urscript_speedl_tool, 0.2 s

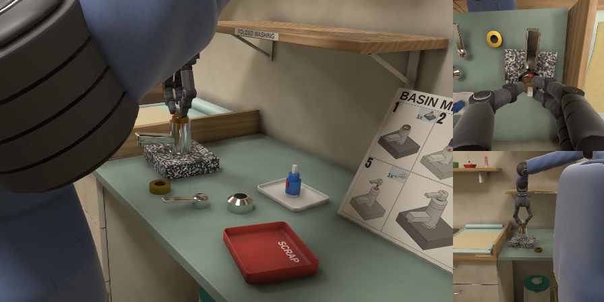R -110 273 1095, 0 100 0, -47 0 88, 14, tips 0 -19 176, 15 16 178, -15 18 178. Camera 439, 1 34 94, 100 -3 0

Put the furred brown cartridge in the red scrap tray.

speedl(in_tool([-0.002, 0.000, -0.054, 0.00, 0.00, 0.00]), a=5)
rq_move(254)
set_thumb([0.000, 0.011, -0.005])
set_index([0.000, -0.011, -0.003])
set_middle([0.000, -0.009, -0.002])
